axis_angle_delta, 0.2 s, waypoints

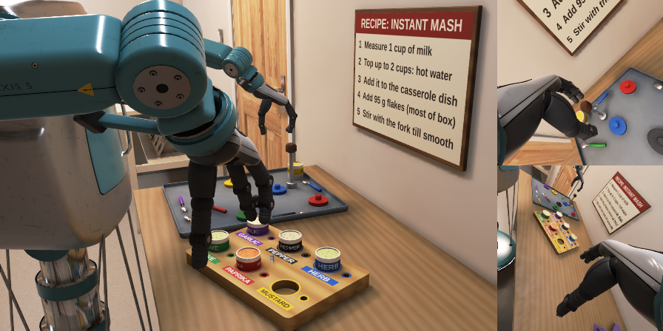R 375 -451 303, 0 0 -100, 50 87 0, 96, tips 15 -12 123, 21 106 124, 4 106 125. L 491 437 198, -1 0 -100, -98 -21 1, 62, tips 15 -8 125, 23 -85 125, 6 -85 125. Base. Camera 394 -923 530, 1 95 -31, 100 -2 -5

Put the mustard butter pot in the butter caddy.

right position: 0.0 0.0 -0.1; rotation: -0.08 0.12 -0.99 0.8; thumb: 0.0 0.0 0.0; index: 0.0 0.0 0.0
left position: 2.6 5.2 -2.1; rotation: 0.01 -0.03 1.00 15.0; gripper: 6.2; thumb: 0.0 0.0 0.0; middle: 0.0 -0.1 0.0
base: 0.0 0.0 0.0
